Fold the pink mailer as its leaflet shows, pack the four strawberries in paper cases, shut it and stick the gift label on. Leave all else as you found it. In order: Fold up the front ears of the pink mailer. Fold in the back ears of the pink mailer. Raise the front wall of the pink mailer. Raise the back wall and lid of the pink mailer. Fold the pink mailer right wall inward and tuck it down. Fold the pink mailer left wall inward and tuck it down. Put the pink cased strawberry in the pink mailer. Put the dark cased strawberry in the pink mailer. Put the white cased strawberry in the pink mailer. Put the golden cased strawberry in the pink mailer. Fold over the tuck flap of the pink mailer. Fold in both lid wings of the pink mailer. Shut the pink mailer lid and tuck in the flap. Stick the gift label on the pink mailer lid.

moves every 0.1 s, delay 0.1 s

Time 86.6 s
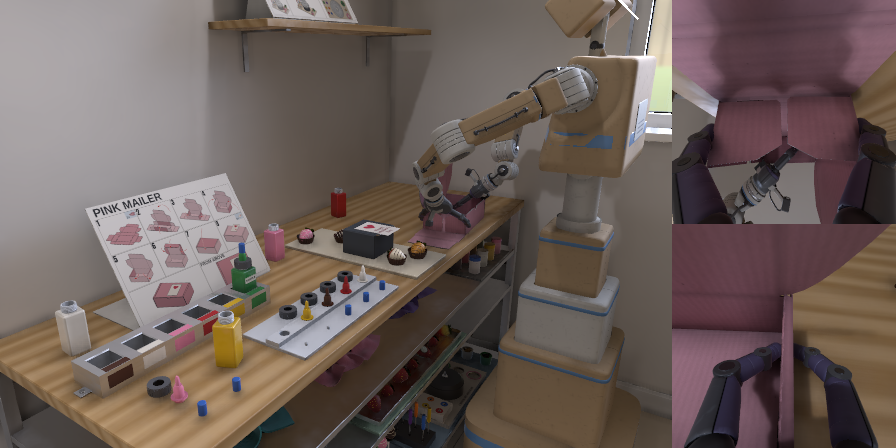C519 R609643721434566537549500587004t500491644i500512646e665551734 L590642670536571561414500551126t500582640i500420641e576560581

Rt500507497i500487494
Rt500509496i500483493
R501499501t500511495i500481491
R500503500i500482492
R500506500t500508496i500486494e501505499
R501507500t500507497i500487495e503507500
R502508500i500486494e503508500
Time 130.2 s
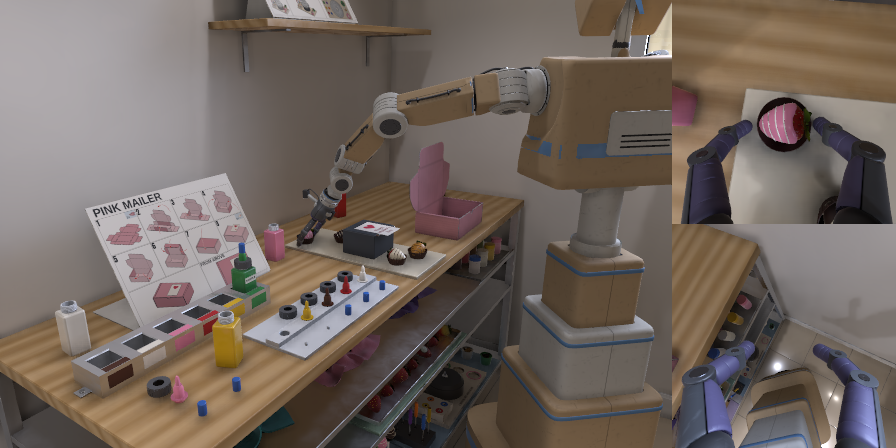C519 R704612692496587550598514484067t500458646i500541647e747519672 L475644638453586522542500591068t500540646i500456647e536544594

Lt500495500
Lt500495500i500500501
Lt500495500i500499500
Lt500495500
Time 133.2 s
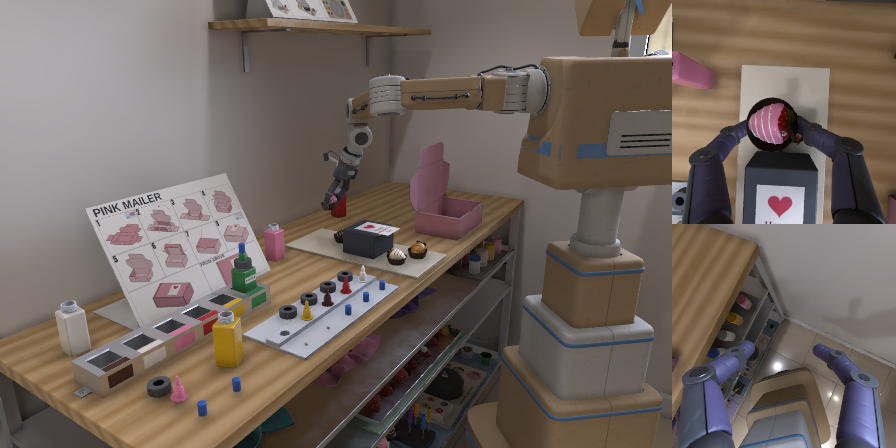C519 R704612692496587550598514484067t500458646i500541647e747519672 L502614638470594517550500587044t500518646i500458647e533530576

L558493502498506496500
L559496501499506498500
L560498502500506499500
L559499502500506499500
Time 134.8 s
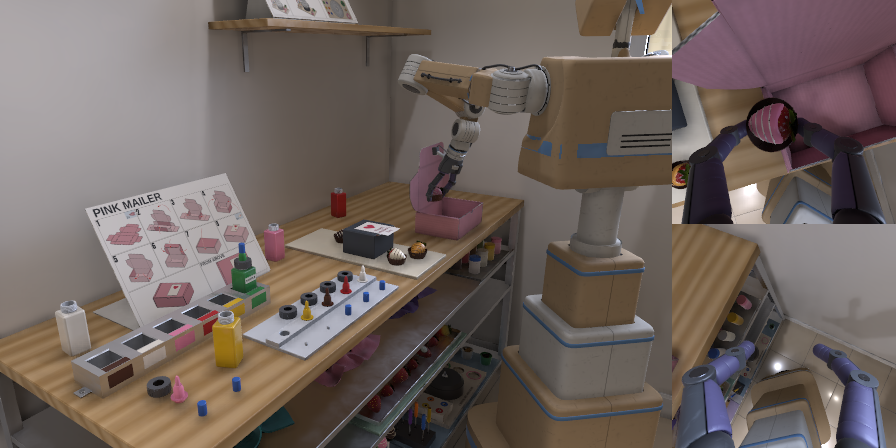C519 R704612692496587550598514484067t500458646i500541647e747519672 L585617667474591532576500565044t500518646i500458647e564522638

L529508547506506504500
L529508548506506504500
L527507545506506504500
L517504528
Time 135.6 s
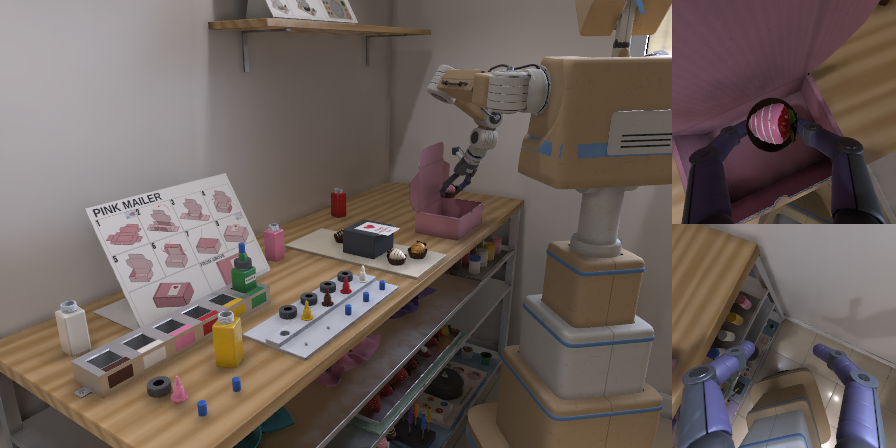C519 R704612692496587550598514484067t500458646i500541647e747519672 L599622692471586543583500556044t500518646i500458647e581528647

hold
L499499498
hold
hold
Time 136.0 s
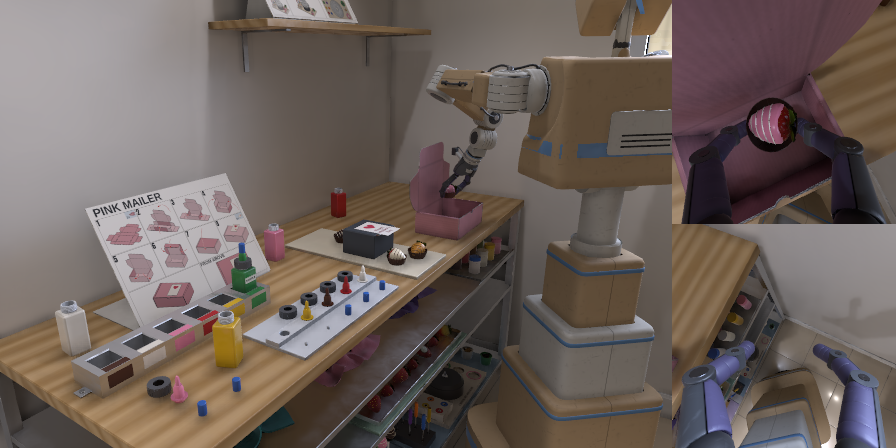C519 R704612692496587550598514484067t500458646i500541647e747519672 L599622692471586543583500556044t500518646i500458647e581528647

hold
L497512502
L494526506
L492532507
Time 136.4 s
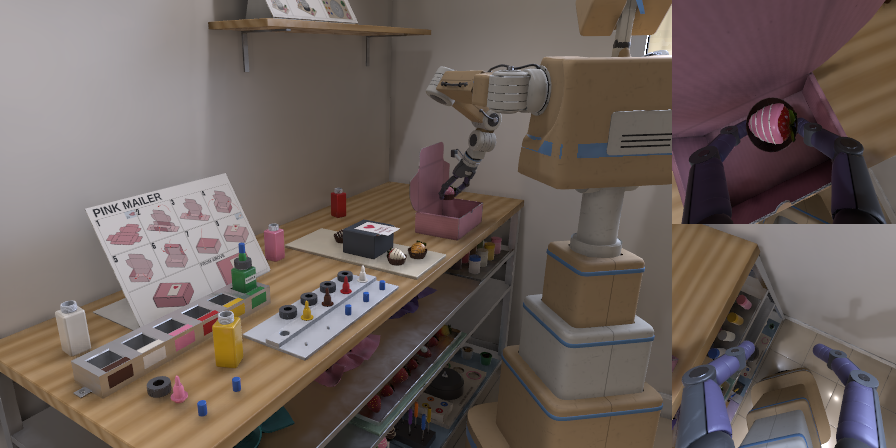C519 R704612692496587550598514484067t500458646i500541647e747519672 L598627694471586543583500556044t500518646i500458647e581532647

L494531506
L495527504
L497523502
L499518501
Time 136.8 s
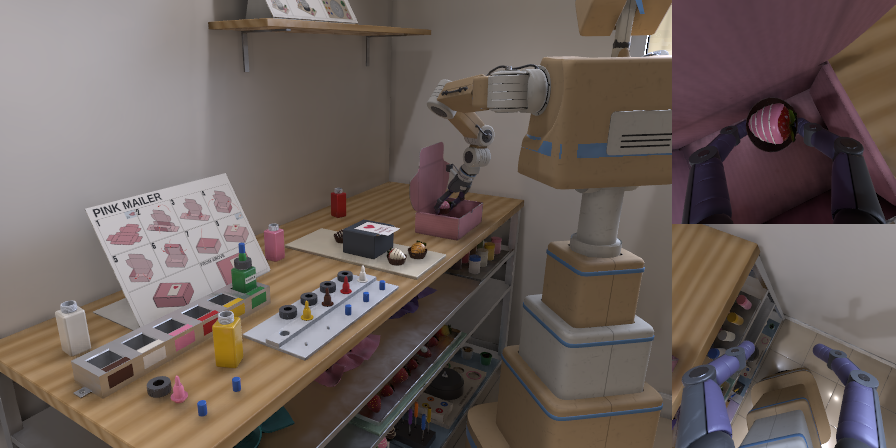C519 R704612692496587550598514484067t500458646i500541647e747519672 L596640696471586543583500556044t500518646i500458647e582540647

L500515500e501517497
L500511500e499516496
L499510499e501514497
L500505499e500508498
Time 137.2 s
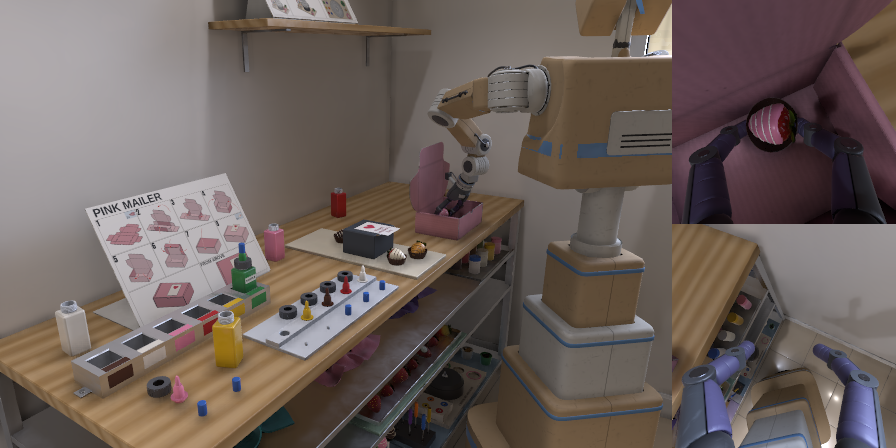C519 R704612692496587550598514484067t500458646i500541647e747519672 L595646697471586543583500556044t500518646i500458647e583546646

Le500504499
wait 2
Lt500498500i500503500
Lt500501500i500500501
Lt500502500i500498500
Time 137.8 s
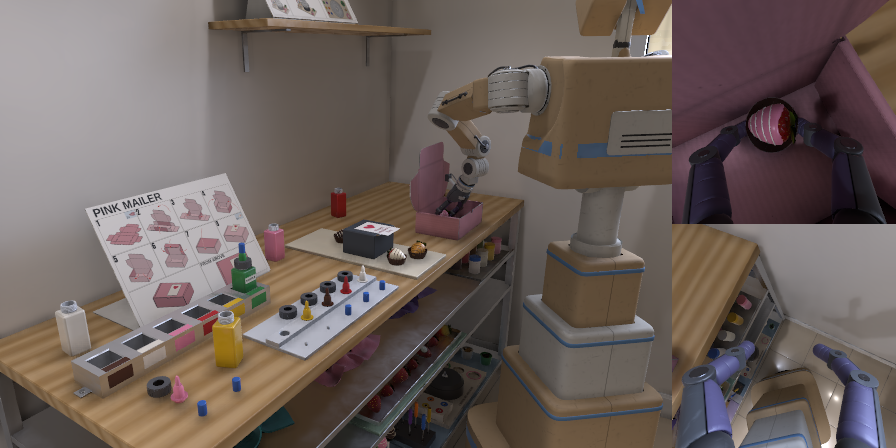C519 R704612692496587550598514484067t500458646i500541647e747519672 L595646697471586543583500556044t500518646i500458647e582547645

Lt500505500i500496500
Lt500516500i500490500
Lt500525500i500488500
Lt500525499i500488500
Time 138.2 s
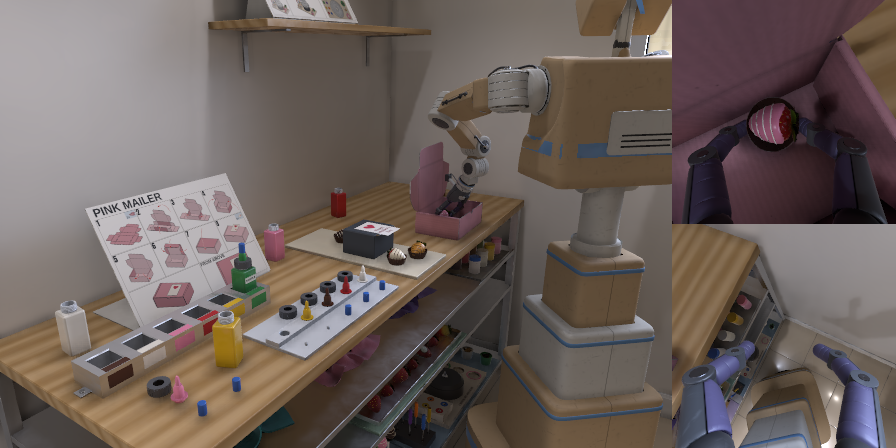C519 R704612692496587550598514484067t500458646i500541647e747519672 L596646697471586543583500556059t500529646i500454647e582547645

Lt500511499i500491499
Lt500499500i500494499
L500499498i500501500
L500494498i500512500
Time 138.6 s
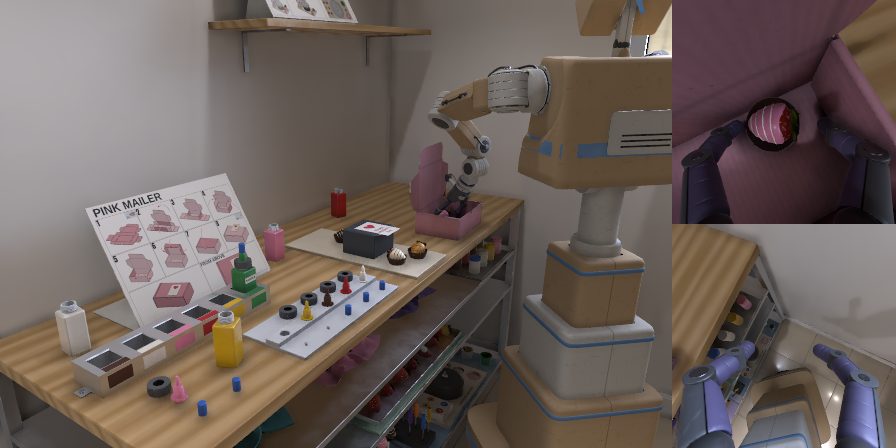C519 R704612692496587550598514484067t500458646i500541647e747519672 L595646696471586543583500556083t500544646i500444646e582547645

L500486498t500498500i500513500
L501475498i500512500
L503465495t500485498i500519499
L504457490500499500500t500472494i500536492
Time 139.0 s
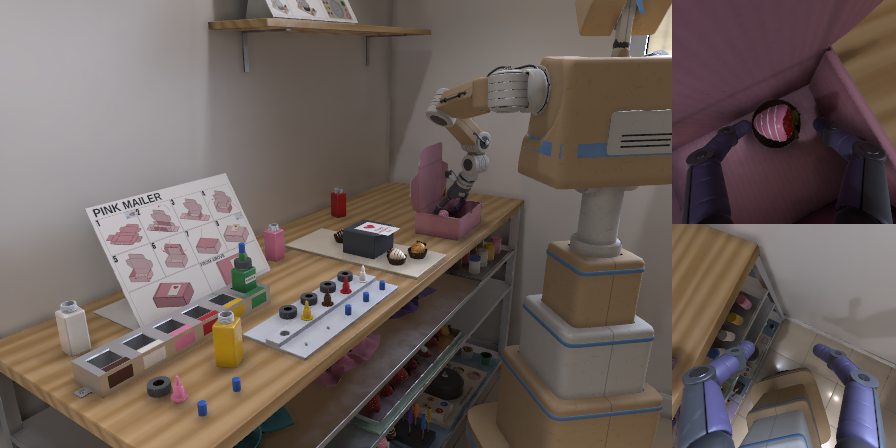C519 R704612692496587550598514484067t500458646i500541647e747519672 L596639696471586543583500556066t500541646i500458646e580541646

L502453484t500503500i500499500
L496459475498496498500
L486474463495491496500e483475493
L477489455494487494500t500506501e477479490
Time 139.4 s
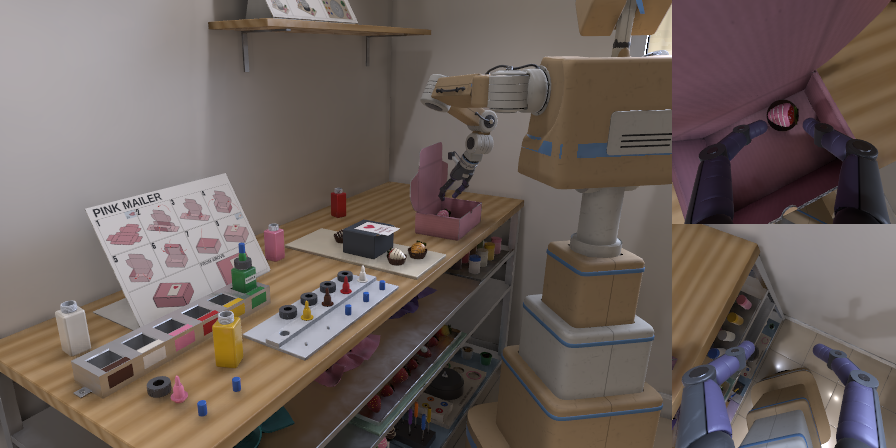C519 R704612692496587550598514484067t500458646i500541647e747519672 L595623688472587541581498559056t500538645i500465646e573530644

L473495452493486494500
L472498450493486494500
L473498450493487494500
L473498451493487494500
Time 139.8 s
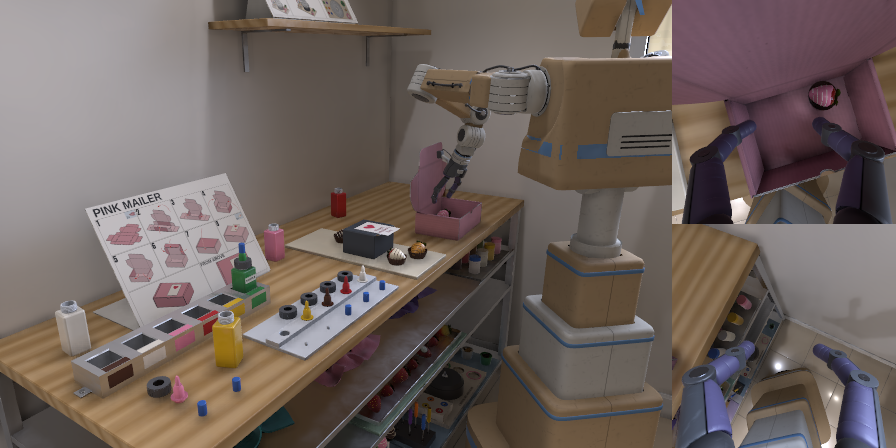C519 R704612692496587550598514484067t500458646i500541647e747519672 L585621668473592529568497573064t500541646i500460646e560527635

L472498452493487494500
L468498455494487494500
L463499460494488495500e465498454
L458499468497491498500e469500452
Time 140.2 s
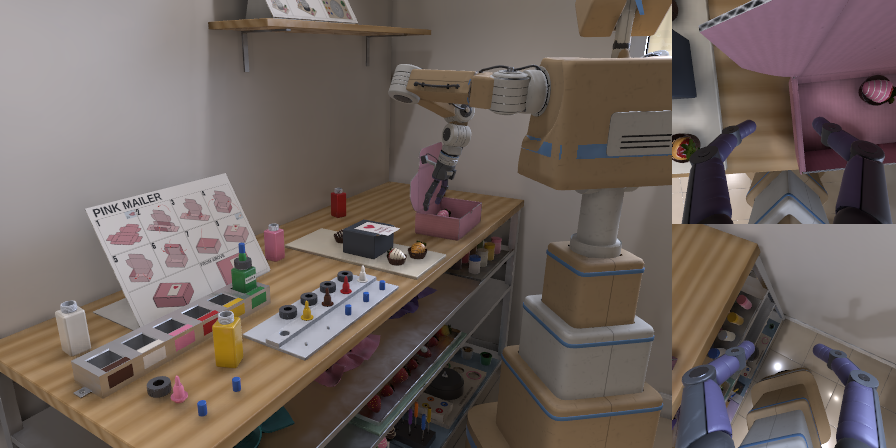C519 R704612692496587550598514484067t500458646i500541647e747519672 L572621649478596516554498584064t500541646i500460646e545526618

L454499476501497503500
L450500483503500507500
L449501490504501508500
L447501493504502508500
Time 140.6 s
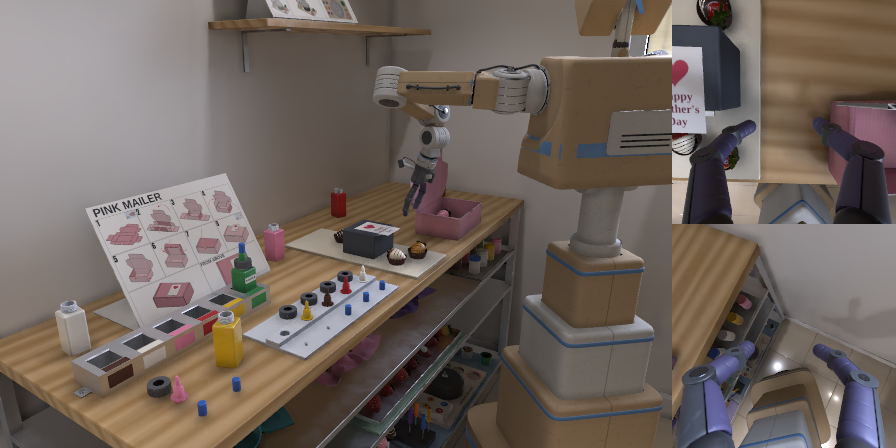C519 R704612692496587550598514484067t500458646i500541647e747519672 L552622640474595516550499587064t500541646i500460646e535528597

L446500494504502508500
L447500494505502508500
L447500495505502508500
L446500495505502508500
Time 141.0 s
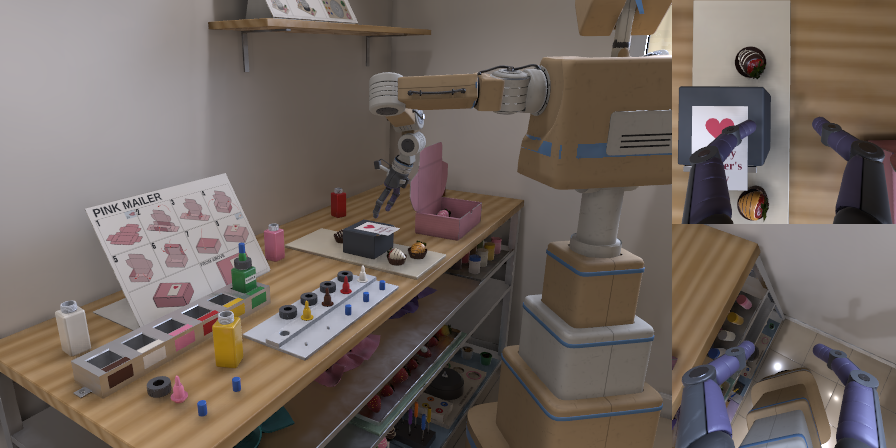C519 R704612692496587550598514484067t500458646i500541647e747519672 L529623638464591522552499586064t500541646i500460646e533531578

L447500495505502508500
L458499496504501506500
L480498498
L497498500501501502500
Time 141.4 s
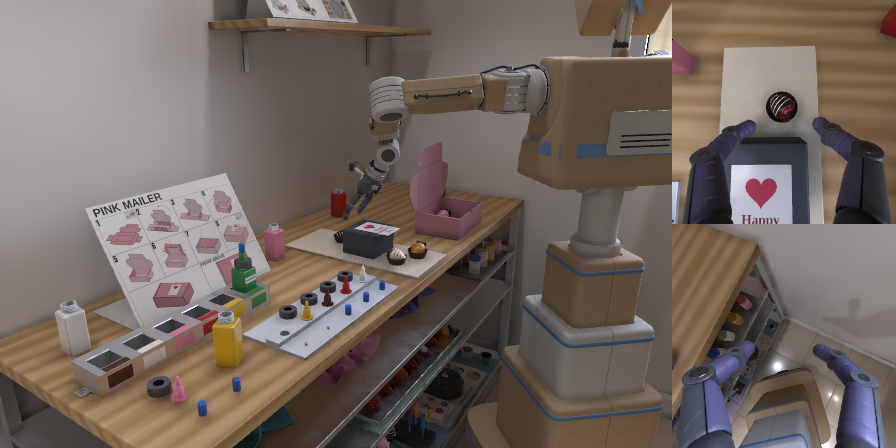C519 R704612692496587550598514484067t500458646i500541647e747519672 L509623636457586527553500585064t500541646i500460646e534532570

hold
hold
L501498499
L499505501t500505500i500495500
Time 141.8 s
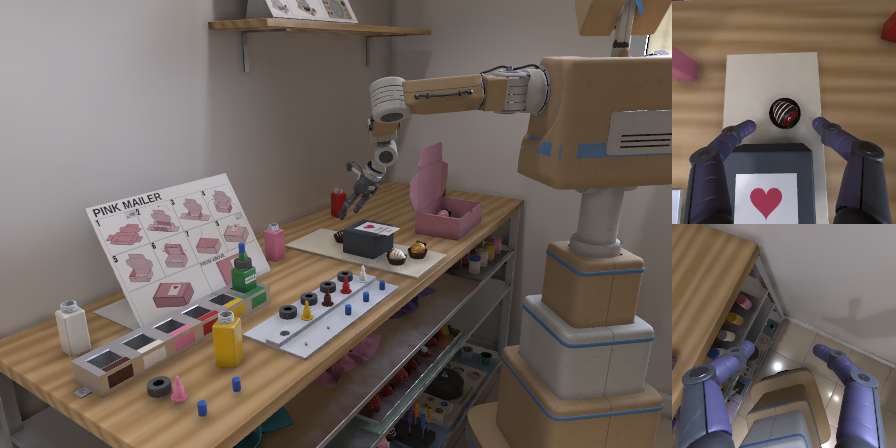C519 R704612692496587550598514484067t500458646i500541647e747520672 L509623636456585528554500584064t500541646i500460646e534532570

L496518504
L494528505500500499500
L493531506t500502500
L494529505
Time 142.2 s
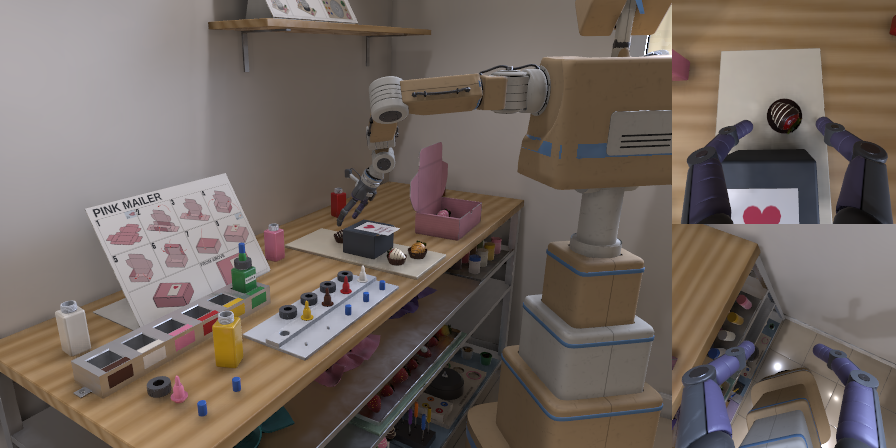C519 R704612692496587550598514484067t500458646i500541647e747519672 L507632638457586528554500584073t500545646i500456646e533534578

L496524503e502511520
L498519501e502512514
L499515500e502510511
L500510501e502508509
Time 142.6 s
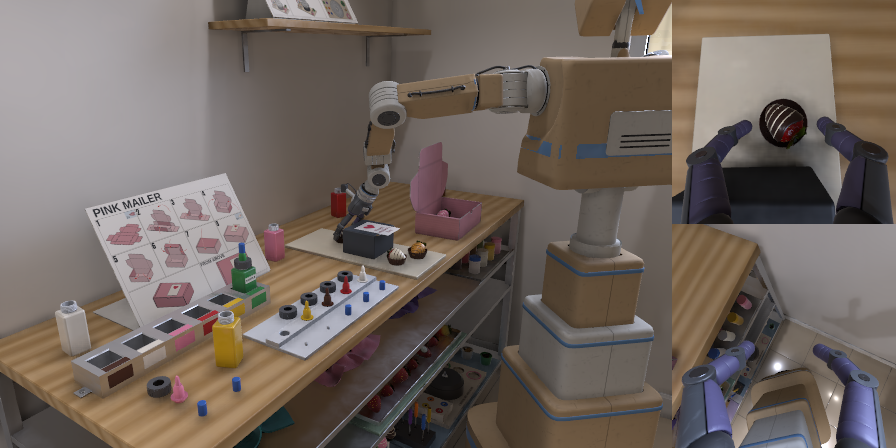C519 R704612692496587550598514484067t500458646i500541647e747519672 L505642640457586528554500584074t500546646i500455646e534538584

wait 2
Li500499501
hold
Lt500495500i500505501
Li500505500
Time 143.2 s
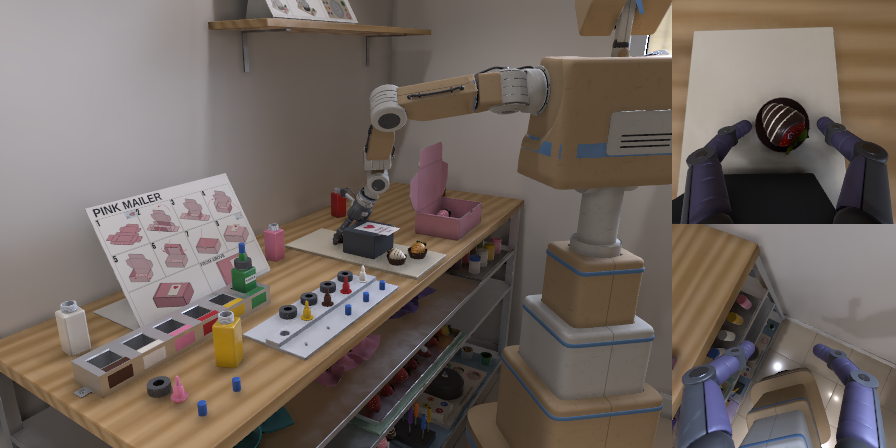C519 R704612692496587550598514484067t500458646i500541647e747519672 L505644640457586528554500584074t500546646i500455647e534539585

L501499499
L501499499501499500500t500495500i500505500
Lt500495500i500505500
Lt500495500i500505500
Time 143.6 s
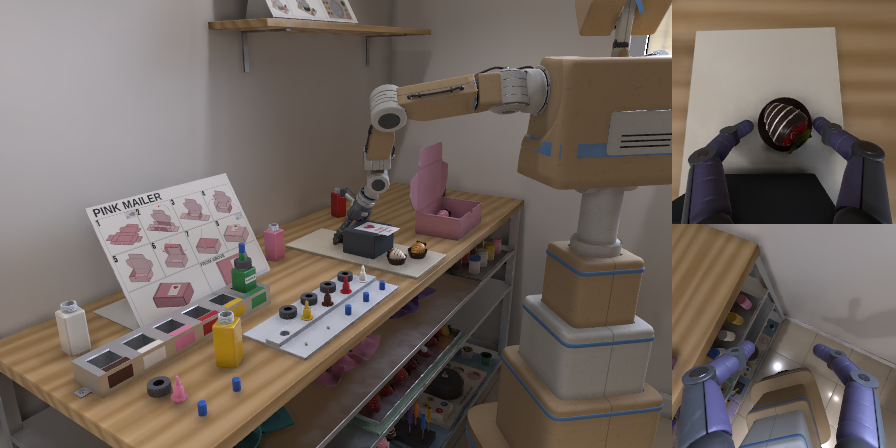C519 R704612692496587550598514484067t500458646i500541647e747519672 L504644640456586528553500585065t500540646i500457647e534539585

Lt500495500i500505500
Lt500495500i500505500
Lt500495500i500505500
Lt500495500i500501500
